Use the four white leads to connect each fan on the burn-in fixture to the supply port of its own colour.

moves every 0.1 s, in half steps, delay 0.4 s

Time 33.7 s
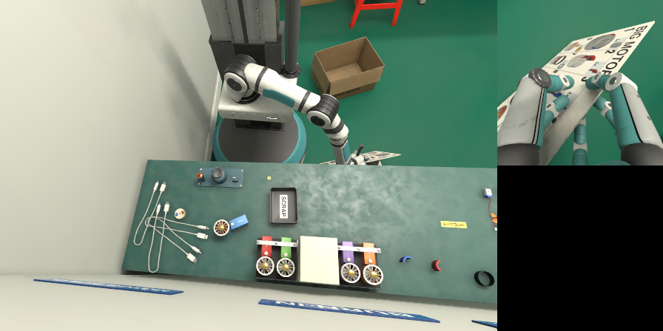C567 R613860391556574536516533407035t500473646i524493646m514520646r486520647l473493646e542720389

R499496504t500501500
Ri499500500l502500500
Rt500501500
hold
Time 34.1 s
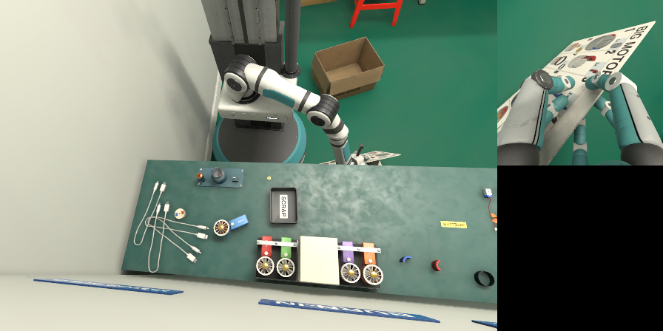C567 R613860391556574537516534407033t500474646i524493647m514519646r486520646l474493646e542720389

hold
hold
hold
R501500498
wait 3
R502476490
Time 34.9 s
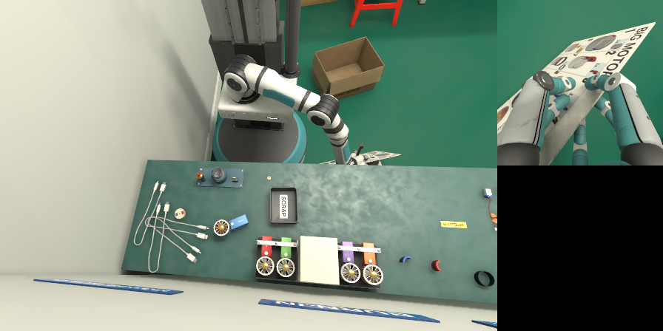C567 R613860392556574537516534407032t500476646i523493646m514519646r486520646l477493646e542720389

R504452480
R504434474
R505426476
R506426479
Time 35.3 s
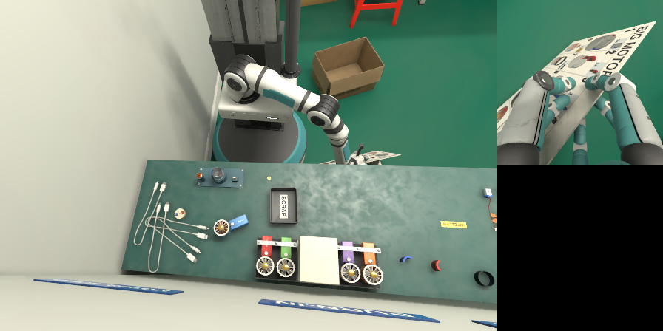C567 R613860391556574537516534407032t500476646i523493646m514519646r486520646l477493646e542719389

R508434486
R506446491
R505460493
R501478496
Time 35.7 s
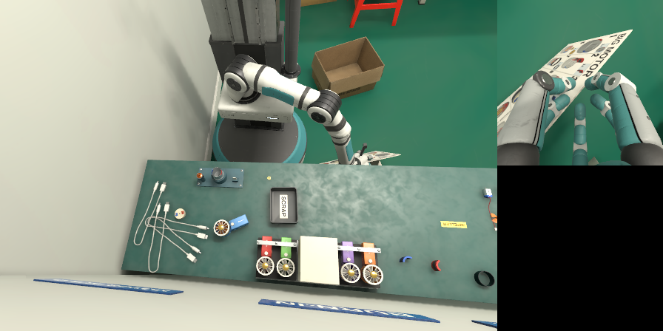C567 R614848386556574537516534407032t500476646i523493646m514519646r486520646l477493646e541709386

hold
hold
hold
R499496502
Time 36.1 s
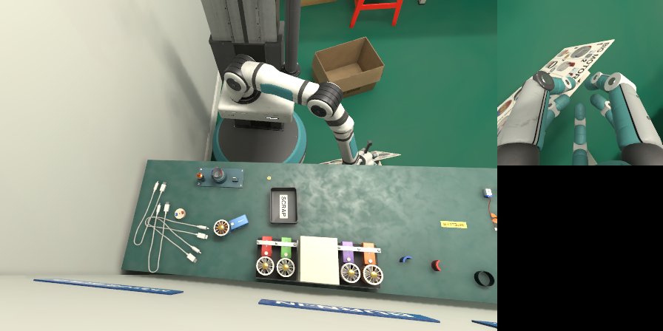C567 R616835384556574537516534407032t500476646i523493646m514519646r486520646l477493646e540698386

R499492502
R500486500e501490503
R500480500e501482503
R499472502e502478501
R499468502e502472501
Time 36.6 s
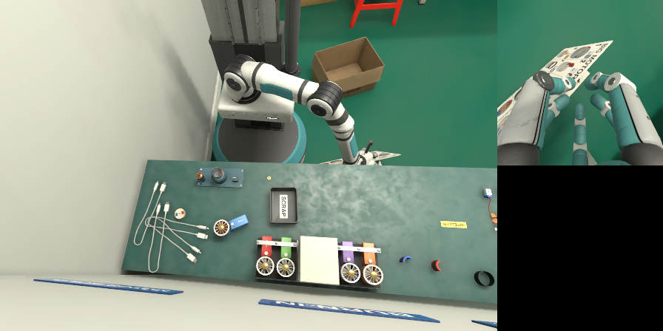C567 R616835384556574537516534407032t500476646i523493646m514519646r486520646l477493646e540698386

R500460500e500466500
R500454500e500460500
R497450501e499454502
R497452501e499456502
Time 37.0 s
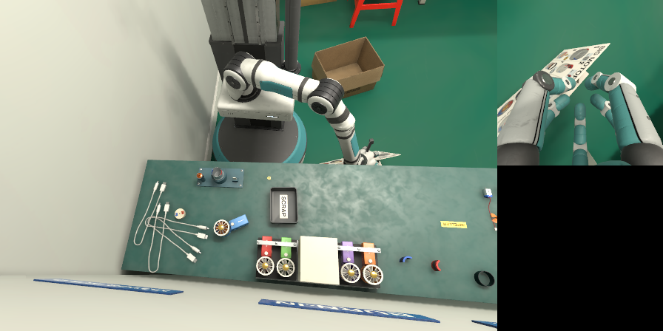C567 R616830384556574537516534407032t500476646i523493646m514519646r486520646l477493646e540692386

R497462501e500466500
R500460500e502466501
R500456500e502460501
R499454502e502460501
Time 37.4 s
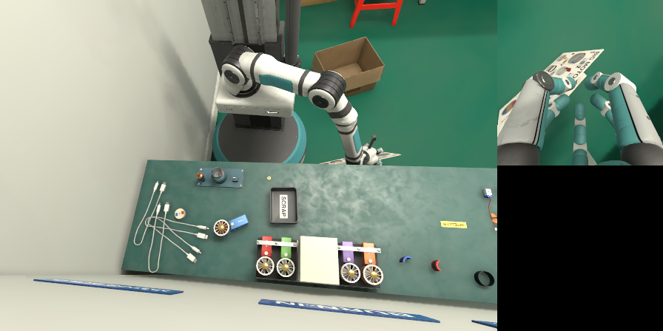C567 R616820384556574537516534407032t500476646i523493646m514519646r486520646l477493646e540682386

R499454502e502458501
R499454502e502458501
R500454500e500460500
R498458499e500462500
